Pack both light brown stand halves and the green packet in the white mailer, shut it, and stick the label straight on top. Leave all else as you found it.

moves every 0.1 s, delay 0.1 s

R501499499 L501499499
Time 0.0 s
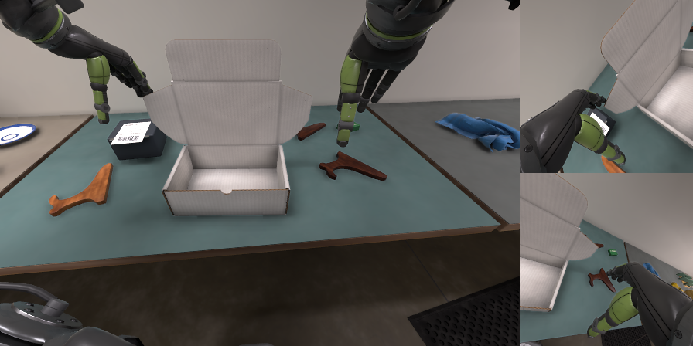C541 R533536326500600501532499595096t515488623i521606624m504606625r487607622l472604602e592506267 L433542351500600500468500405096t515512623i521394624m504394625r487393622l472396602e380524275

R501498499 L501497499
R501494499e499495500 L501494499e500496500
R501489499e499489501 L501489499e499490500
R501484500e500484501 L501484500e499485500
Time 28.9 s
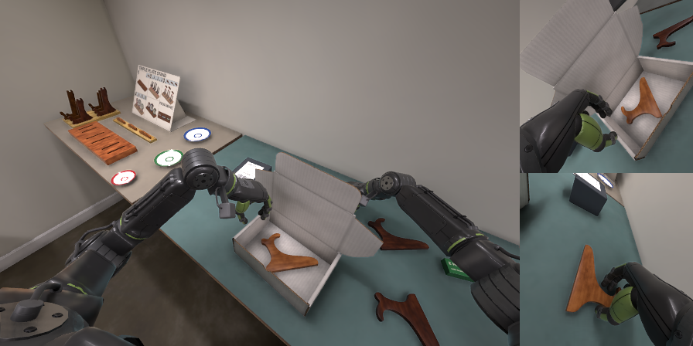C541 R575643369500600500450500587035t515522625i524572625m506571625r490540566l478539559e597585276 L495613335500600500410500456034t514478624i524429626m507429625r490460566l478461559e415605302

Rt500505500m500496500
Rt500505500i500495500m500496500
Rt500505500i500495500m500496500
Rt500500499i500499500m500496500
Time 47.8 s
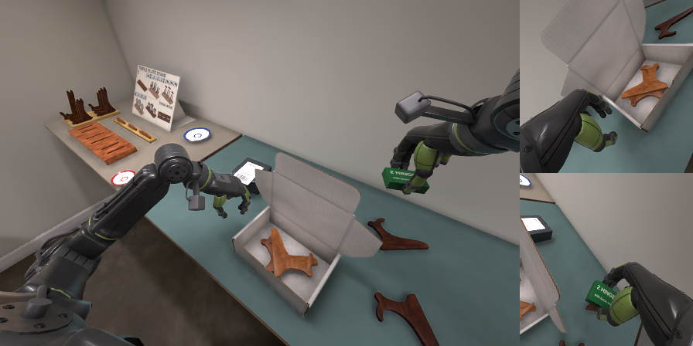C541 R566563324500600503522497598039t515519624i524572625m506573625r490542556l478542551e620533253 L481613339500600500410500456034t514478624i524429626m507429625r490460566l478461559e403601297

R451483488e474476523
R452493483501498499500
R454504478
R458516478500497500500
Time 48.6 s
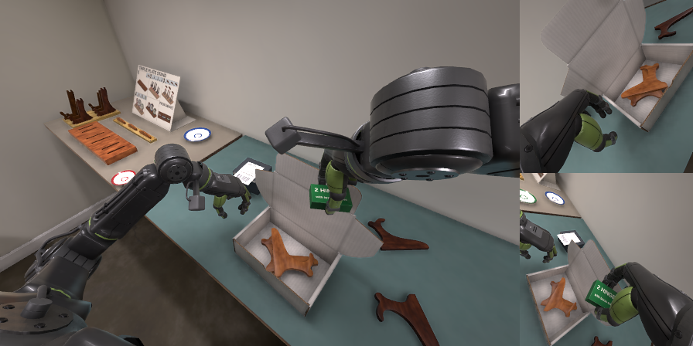C541 R528568312501600504512496599039t515519624i524572625m506573625r490542556l478542551e601524273 L481613340500600500410500457034t514478624i524429626m507429625r490460566l478461559e404601297

R483548503499486501500e496530515
R486549506499486501500e499534513
R489550508499486500500e501533510
R490550510499486500500e501534508
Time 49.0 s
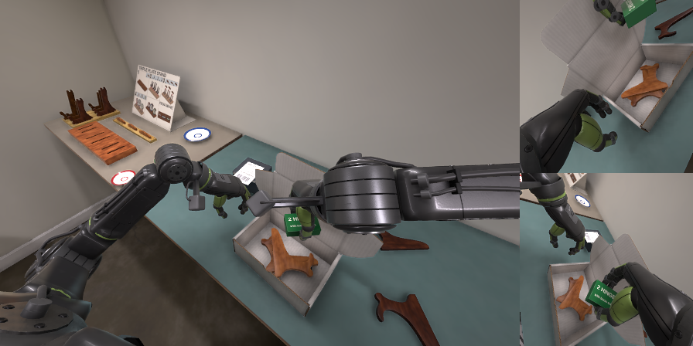C541 R519589314500600502491498600039t515519624i524572625m506573625r490542556l478542551e598536280 L481613339500600500410500457034t514478624i524429626m507429625r490460566l478461559e404601297

R490549510499486500500e498534507
R492543509500487500500e500529504
R495533507500490500500e500523502
R497519504500494501500e499514501
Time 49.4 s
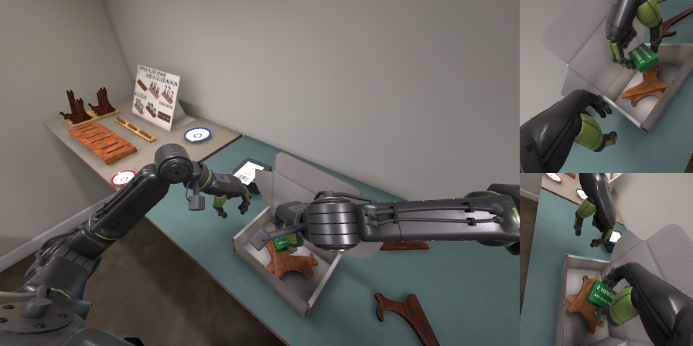C541 R515610318500600500471500596039t515519624i524572625m506573625r490542556l478542551e597550283 L481613339500600500410500456034t514478624i524429626m507429625r490460566l478461559e403601296

R499507500e500506500
R501500499
hold
hold
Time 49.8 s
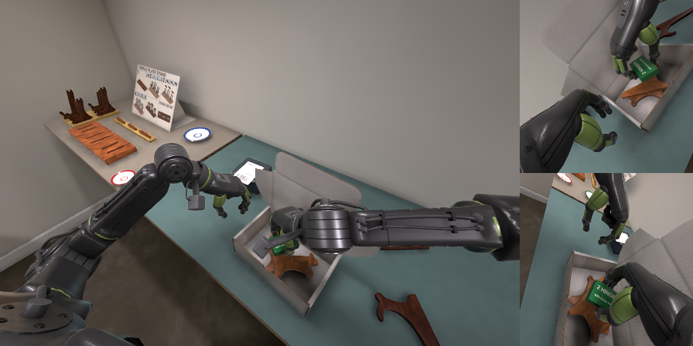C541 R514616319500600500466500594039t515519624i524572625m506573625r490542556l478542551e597553283 L481612339500600500410500457034t514478624i524429626m507429625r490460566l478461559e403601297

hold
hold
R502499499
hold
R502499498
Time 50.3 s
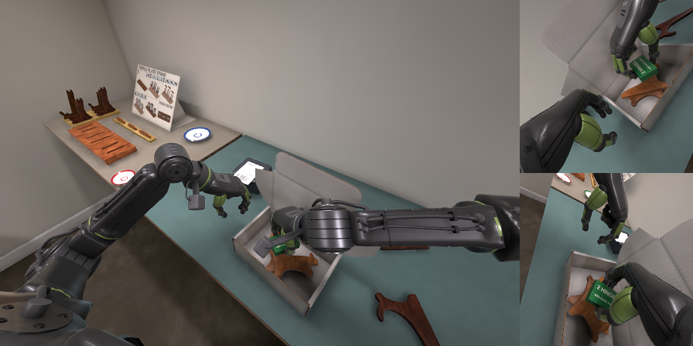C541 R514616320500600500466500594039t515519624i524572625m506573625r490542556l478542551e597553283 L481612339500600500410500456034t514478624i524429626m507429625r490460566l478461559e404601297

Rt502509499r500501499
hold
R500500499
R499508499
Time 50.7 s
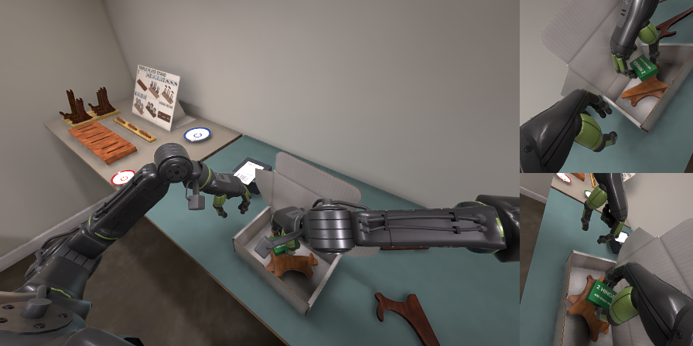C541 R514616319500600500466500594039t516519624i524572625m506572625r490543556l478542551e597553283 L481612339500600500410500457034t514478624i524429626m507429625r490460566l478461559e403601297

R498518498
R498528498
R499534498e494521502
R500530498
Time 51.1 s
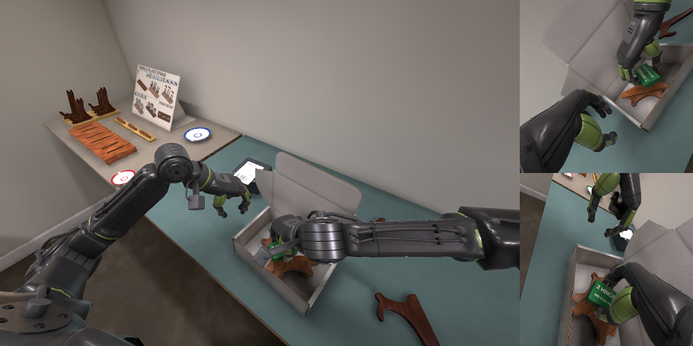C541 R513625319500600500466500594039t516519625i524572625m506572625r490543556l478542551e596559284 L481612339500600500410500456034t514478624i524429626m507429625r490460566l478461559e404601297

R500521498501501499500t500509498i500495499m499495498
R500515498
R501511499500500500500
R501505499
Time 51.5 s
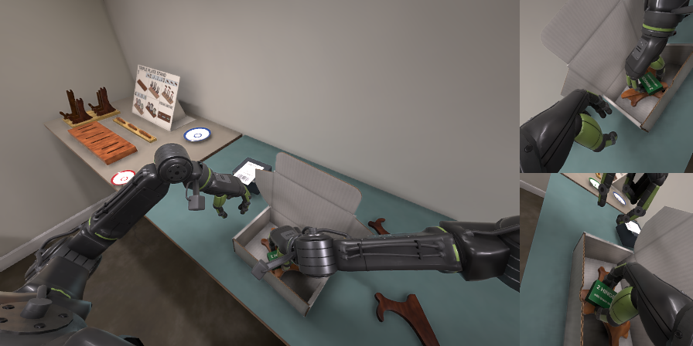C541 R513635319501600500467500594039t516518624i524572625m506572625r490543556l478542551e594566284 L481613339500600500410500457034t514478624i524429626m507429625r490460566l478461559e403601297

hold
hold
Rt500505500i500498500m500498500 Lt501488500i500513500m500512500
Rt500499500i500499500m500499500
Rt500498500i500502500m500502500 Lt500489500i499507500m499508500
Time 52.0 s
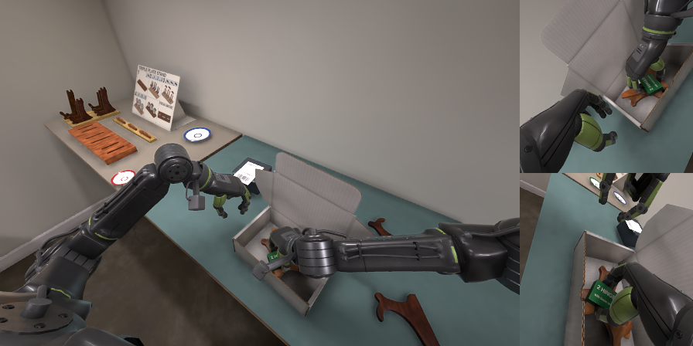C541 R513636319500600500466500594039t515518624i524572625m506572625r490543556l478542551e595567284 L481613339500600500410500457028t515475624i524432626m507431626r490460566l478461559e403601297

Rt500496500i500504500m500504500 Lt500496500i499503500m499504500
Rt500495500i500509500m500508500r500499502l500499501 Lt500499499i499503499m500502499
Ri500510500r500498506l501497503 Lt501494498i499505498m500505498r500500499l501500499
Rt500499500i500509500r500499504l500499504 Lt500499500i501500500m500501500r500500501l501500500
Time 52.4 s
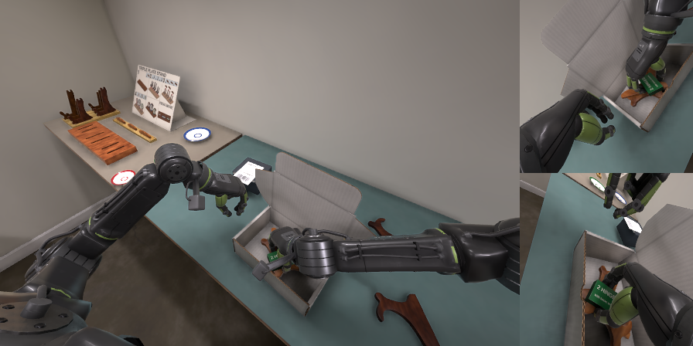C541 R513636319500600500466500594047t515514624i524575625m506576625r490543556l478542551e595567284 L481613339500600500410500456009t515465624i523442626m506441625r490460566l478461559e404601297

R500500499i500506500r500497504l500499503 Li501498501r500500501
R500496499r500498504
R500489499m501501501l500500503 Lm500499500
R501479499i500499500
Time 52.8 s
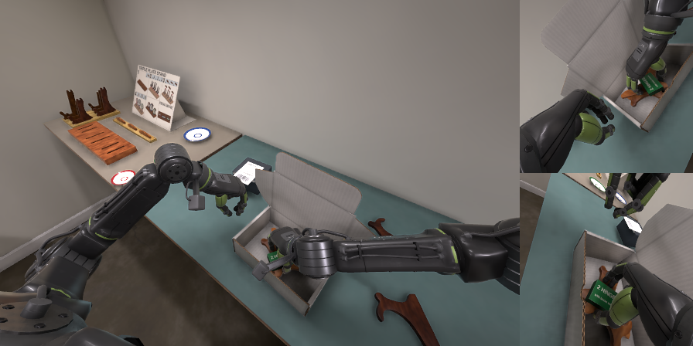C541 R513636319500600500466500594055t515513624i524584625m506580625r490539562l478539555e595567284 L481613339500600500410500457007t515464624i524442626m506442625r490460566l479461559e403601297

R501469499i500497500r500500502l500500503e503478501
R501463499i500497500l501499502e502474501
R500461499i500498500r500501502e503472501
R500466499
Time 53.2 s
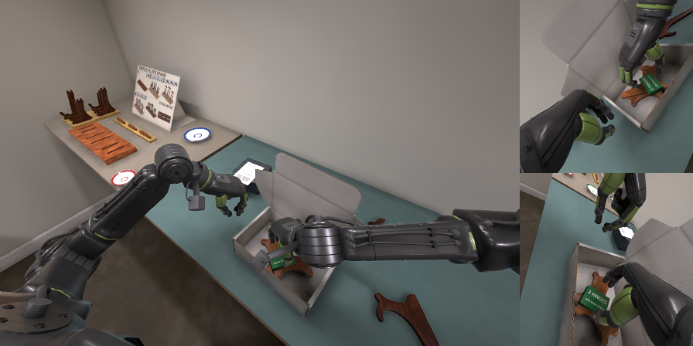C541 R513624319500600500466500594054t515513624i524582625m507581626r490539565l478539559e596559284 L481613339500600500410500457008t515464624i524442626m506442625r490460566l479461559e403601296

R501474499
R501484499
hold
hold
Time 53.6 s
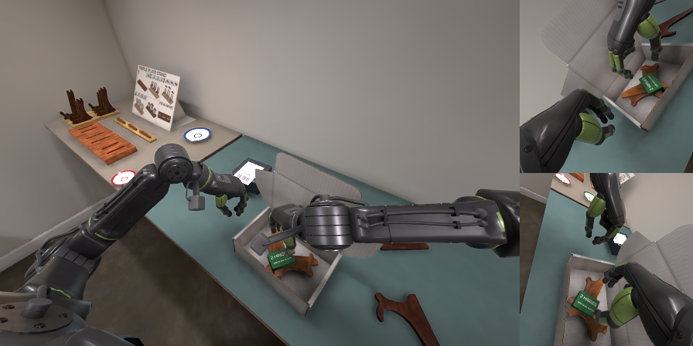C541 R513612319500600500466500594054t515513624i524581625m507581626r490540566l479539559e596551284 L481613339500600500410500457008t515464624i524442626m506442625r490460566l479461559e404601297

hold
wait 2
R500499498 L501498498
hold
L501499498
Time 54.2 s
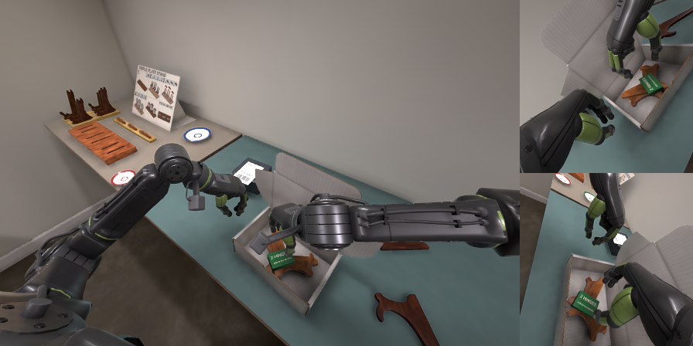C541 R513612319500600500466500594054t515513624i524581625m507581626r490540566l479539559e596551284 L481613339500600500410500456008t515464624i524442626m506442625r490460566l479461559e404601297

hold
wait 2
B497505495
B491514487
B484525477
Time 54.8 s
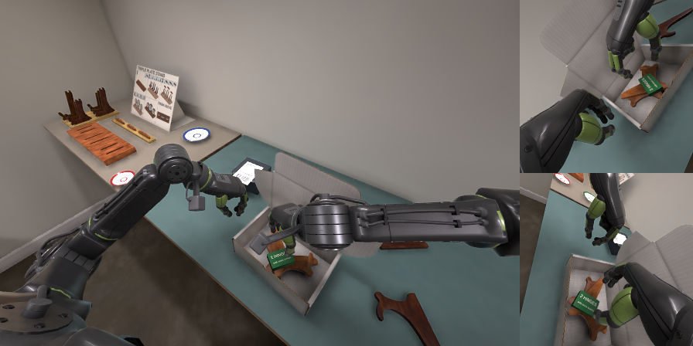C541 R512612319500600500466500594054t515513624i524581625m507581626r490540566l479539559e595551284 L481613339499600500410500457008t515464624i524442626m506442625r490460566l479461559e403601296

B479535469
B474543462
B471548456
B469552452
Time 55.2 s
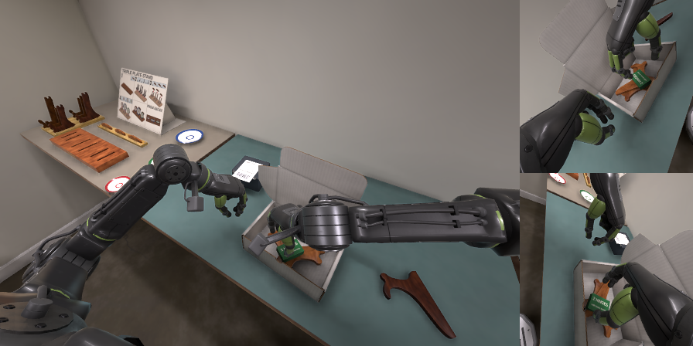C541 R512612319500600500466500594054t515513624i524581625m507581626r490540566l479539559e597551287 L481613339500600500410500456008t515464624i524442626m506442625r490460566l479461559e404601295

B468554450
B468554451
B469552453
B472548456
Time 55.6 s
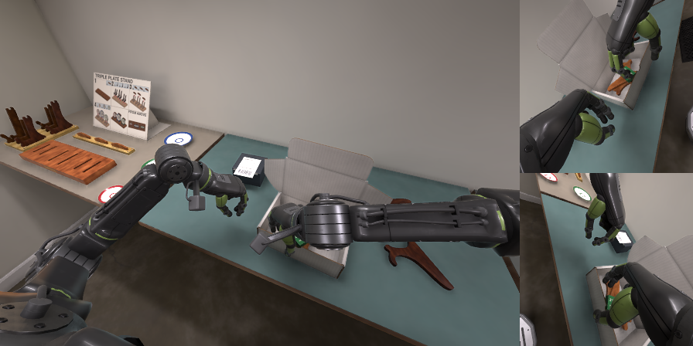C541 R513612319500600500466500594054t515513624i524581625m507581626r490540566l479539559e598551287 L481613339500600500410500457008t515464624i524442626m506442625r490460566l479461559e406601296

B475542461
B479534468
B484525477
R503500499 B491515486
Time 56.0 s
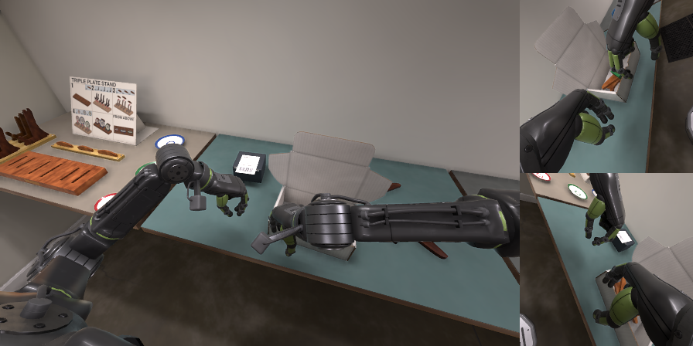C541 R514612319501600500466500594054t515513624i524581625m507581626r490540566l479539559e599551285 L482613339500600500410500457008t515464624i524442626m506442625r490460566l479461559e406601297

hold
hold
hold
hold
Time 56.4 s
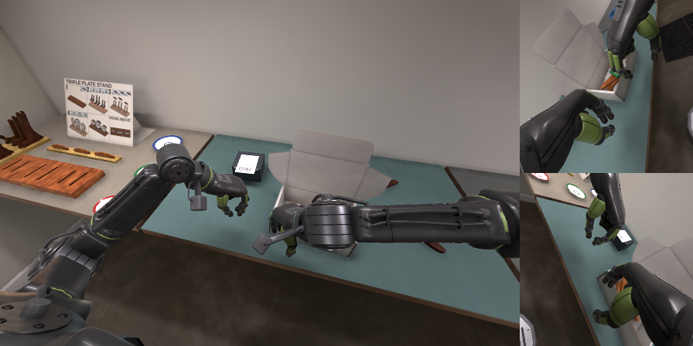C541 R514612319500600500466500594054t515513624i524581625m507581626r490540566l479539559e597551283 L482613339500600500410500457008t515464624i524442626m506442625r490460566l479461559e404601297

hold
hold
hold
R502499499
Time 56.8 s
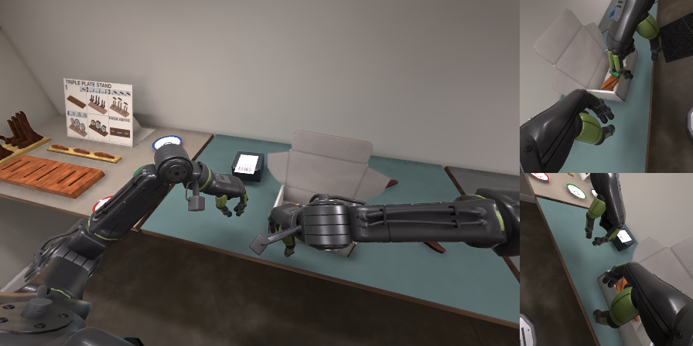C541 R513612319500600500466500594054t515513624i524581625m507581626r490540566l479539559e596551284 L481613339500600500410500456008t515464624i524442626m506442625r490460566l479461559e404601296

hold
hold
R511498501502501501500 L508491503502499497500
R524498504504502501500 L516482507504497493500
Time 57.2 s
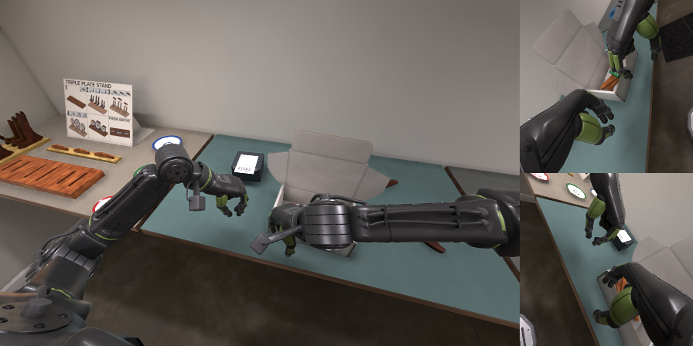C541 R513612319500600500466500594054t515513624i524581625m507581626r490540566l479539559e596551284 L482612339500600500410500456008t515464624i524442626m506442625r490460566l479461559e403601296

R538497507506503502500 L526473511505496490500
R547497509508504503500 L534467514506495488500
R551497510509504503500e537504463 L536464516508494487500
R551497509509504503500e534504460 L535464516508494486500
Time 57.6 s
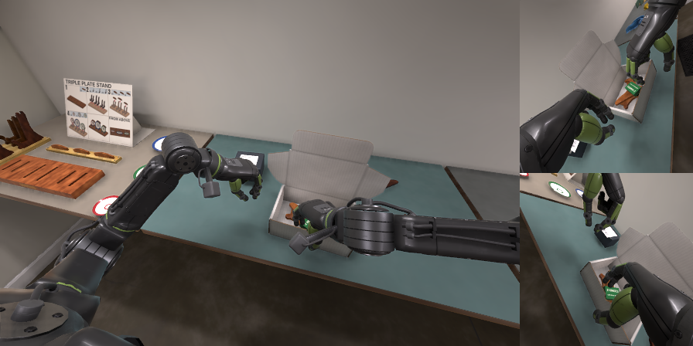C541 R531611324497599511472489595054t515513624i524581625m507581626r490540566l479539559e609553273 L494600346516598509415518451008t515464624i524442626m506442625r490460566l479461559e411603302

R550496510509504503500e532506458 L534465516509494486500
R550497510509505502500e527507459 L534466516509494487500
R550496510510505502500e522505460 L535464516509494487500e519502511
R550497510510504502500 L535465516509494487500e536501510
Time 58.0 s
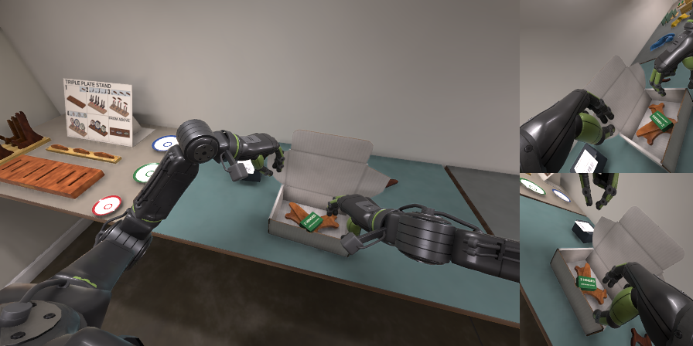C541 R553610329495597525479475594054t515513624i524581625m507581626r490540566l479539559e623555255 L510584354534591524426542448008t515464624i524442626m506442625r490460566l479461559e424603309

R551497511509504502500 L535465516510494488500
R551498511509505502500 L536467516510494488500
R550496511510505501500 L536467517511494487500
R548497511510505501500 L536470518511494487500
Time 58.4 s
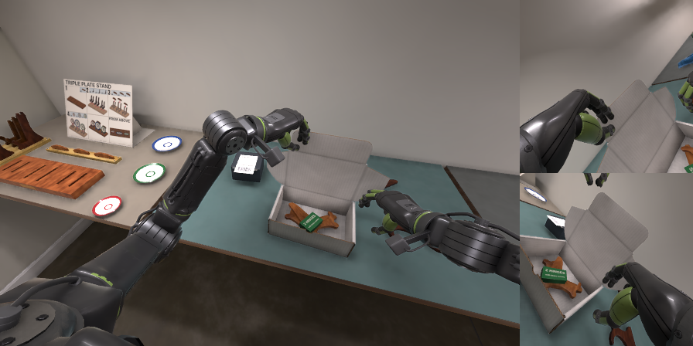C541 R575609335494592539486461591054t515513624i524581625m507581626r490540566l479539559e629558239 L527569363547578540440562450008t515464624i524442626m506442625r490460566l479461559e440603314

R548497513510505501500 L536474520512493487500
R547496515510505501500 L537480522513493487500e528498501
R545495518510505501500 L537489524513493488500e517495503
R540494524511505501500 L534498525512494488500e517497500
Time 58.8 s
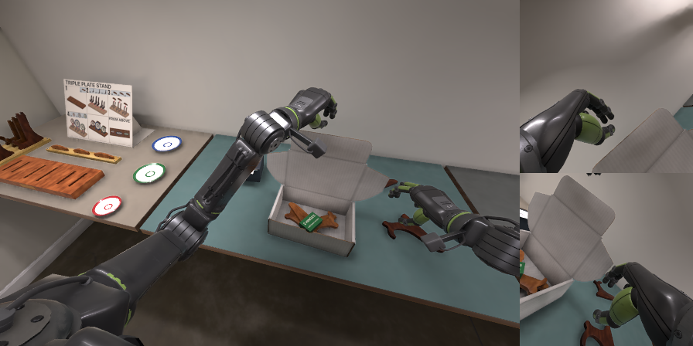C541 R597607342496585552493447585054t515513624i524581625m507581626r490540566l479539559e631561229 L544558373556560558458580457008t515464624i524442626m506442625r490460566l479461559e455603315

R523494534512505500500 L526506521510495490500e520505492
R505496542511505500500 L517512516507497494500
R490500545510505500500 L507509509504498497500
R483505544510505499500e477538538
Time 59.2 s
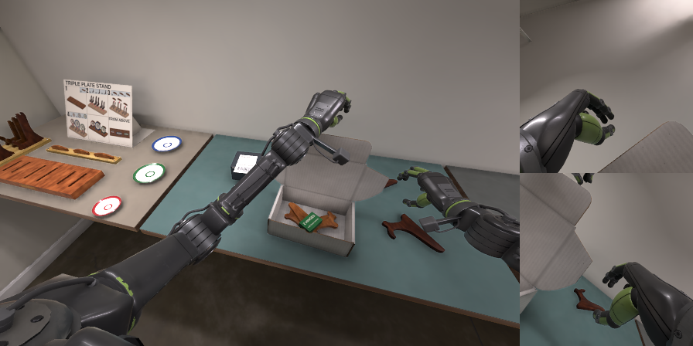C541 R606606359499575566499434575054t515513624i524581625m507581626r490540566l479539559e628571235 L555561382558545568470589466008t515464624i524442626m506442625r490460566l479461559e462603313

R483507535508504499500
R486506524506503500500
R492503511
hold
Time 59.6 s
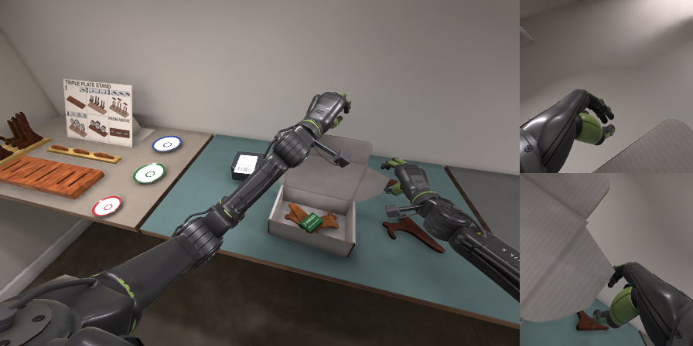C541 R601609372502569573503427569054t515513624i524581625m507581626r490540566l479539559e620585247 L555561382558544569471590466008t515464624i524442626m506442625r490460566l479461559e464605311

hold
L499499499
R497499500
hold
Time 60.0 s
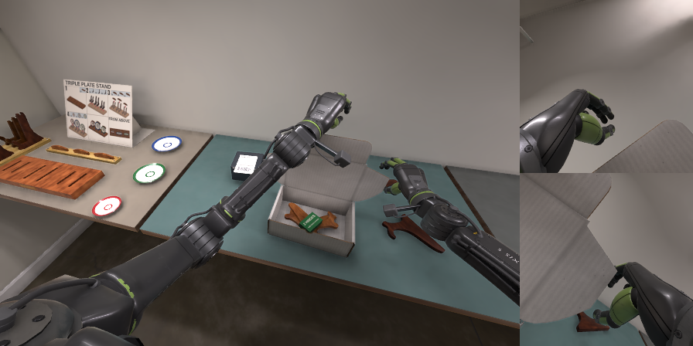C541 R601609373503568573503427568054t515513624i524581625m507581626r490540566l479539559e618586248 L555561382558544569471590467008t515464624i524442626m506442625r490460566l479461559e464605311

L497499500
L496499500
R499498499
hold
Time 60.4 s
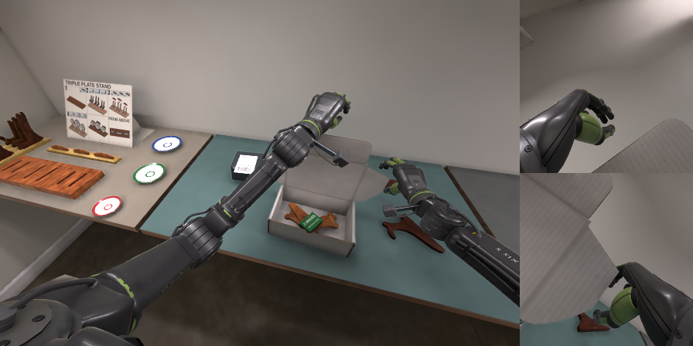C541 R600609373503568573503427568054t515513624i524581625m507581626r490540566l479539559e618586248 L554561382558544569471590466008t515464624i524442626m506442625r490460566l479461559e464605311

hold
hold
L497507497
L496514493
L493513486500500499500
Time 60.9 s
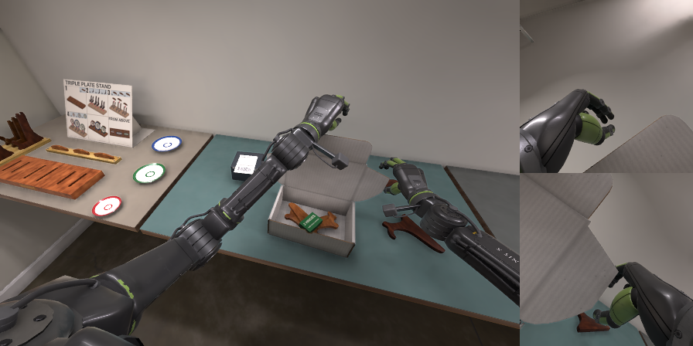C541 R600609373503568573503427568054t515513624i524581625m507581626r490540566l479539559e618586248 L554564382558544569471590466008t515464624i524442626m506442625r490460566l479461559e463606311

L491508479
L491510478501500499500
L492514479503500498500
L492519481503500497500t500505501
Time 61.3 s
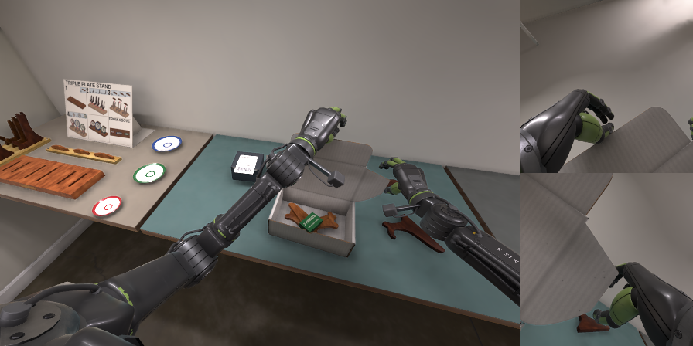C541 R601609373503568573503427568054t515513624i524581625m507581626r490540566l479539559e619586248 L551567373559542569473591468002t515458623i524442626m506442625r490460566l479461559e461613305

L493524483503500497500t500510502
L494528484504500497500t500516504
L495532486504499497500t500522506
L496532488505499495500t500524506
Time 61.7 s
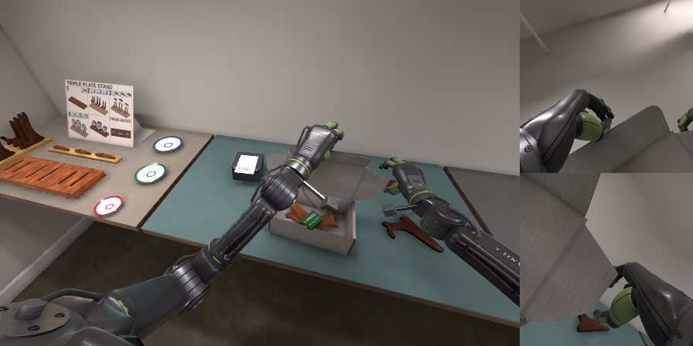C540 R601609374503568573503427568054t515513624i524581625m507581626r490540566l479539559e619586250 L548574365561535571477594474000t515455621i524441626m506441625r490460566l479461559e459621295

L495525488507500494500t500518503
L496524491506500495500
L497521494505500496500t500506501
L498514498t500503501
